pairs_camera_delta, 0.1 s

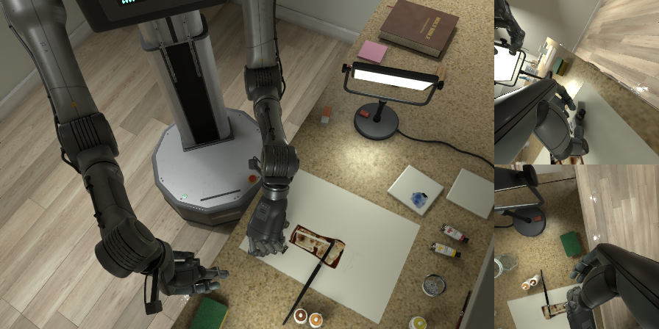R -64 234 840, 85 12 52, -50 52 69, 21, tips 18 36 148, 28 75 149, 7 75 149, -12 48 79, -26 47 71. L 71 205 1060, 37 63 68, 62 -71 32, 22, tips 20 -28 128, 20 -83 130, 8 -52 88, -11 -47 78, -26 -46 71. Camera 1936, -9 -47 -88

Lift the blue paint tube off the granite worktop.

R: position x=+0 y=+0 z=+0 rotation rx=+0.0 ry=+0.0 rz=+0.0 grip=+1 thumb thumb_x=+0 thumb_y=+0 thumb_z=+0 index index_x=+0 index_y=-1 index_z=+0 middle middle_x=+1 middle_y=+0 middle_z=+0 ring ring_x=+0 ring_y=+0 ring_z=+0 little little_x=+0 little_y=+0 little_z=+0 | L: position x=-1 y=-6 z=-12 rotation rx=+2.2 ry=-2.7 rz=+1.2 grip=+1 thumb thumb_x=+0 thumb_y=+0 thumb_z=+0 index index_x=+0 index_y=+0 index_z=+0 middle middle_x=+0 middle_y=+0 middle_z=+0 ring ring_x=+0 ring_y=+0 ring_z=+0 little little_x=+0 little_y=+0 little_z=+0
